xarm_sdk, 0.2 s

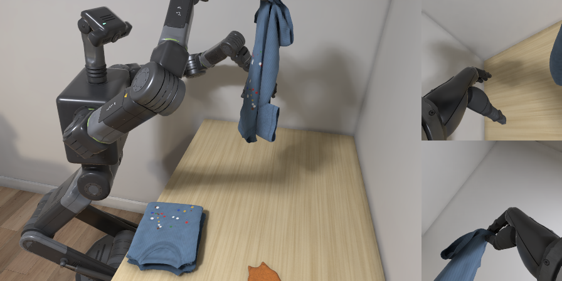R 555 -66 663, 82 10 -57, 56 6 82, 0, tips 16 36 124, 21 51 126, 5 51 127, -12 47 122, -28 49 109. L 589 137 273, 0 0 -100, -100 0 0, 96, tips 15 12 123, 21 -106 124, 4 -106 125, -13 -107 122, -28 -104 102. Base. Camera 375 -1004 791, 2 84 -54, 100 -3 -1
right.set_servo_cartesian([555.2, -66.0, 662.7, 124.5, -0.6, 96.7])
right.set_gripper_position(0)
right.move_thumb(15.5, 36.4, 124.5)
right.move_index(20.9, 51.1, 125.9)
right.move_middle(5.0, 50.8, 127.0)
right.move_ring(-12.4, 47.2, 121.9)
right.move_little(-28.1, 48.9, 109.5)
left.set_servo_cartesian([588.7, 136.9, 273.5, 179.9, 0.0, -90.0])
left.set_gripper_position(850)
left.move_thumb(15.1, 12.0, 123.1)
left.move_index(21.1, -105.6, 124.2)
left.move_middle(4.0, -106.2, 125.3)
left.move_ring(-12.5, -106.9, 121.5)
left.move_little(-28.1, -104.4, 102.2)
base.move(0.0, 0.0, 0.0)

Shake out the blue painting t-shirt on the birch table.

right.set_servo_cartesian([555.5, -67.0, 662.7, 124.5, -0.6, 96.7])
right.move_thumb(20.6, 75.4, 104.0)
right.move_index(18.6, 28.2, 115.2)
right.move_middle(4.9, 37.4, 119.2)
right.move_little(-27.9, 49.2, 109.4)
left.set_servo_cartesian([588.9, 136.1, 273.5, 179.9, 0.0, -90.0])
base.move(9.1, -29.5, 6.3)
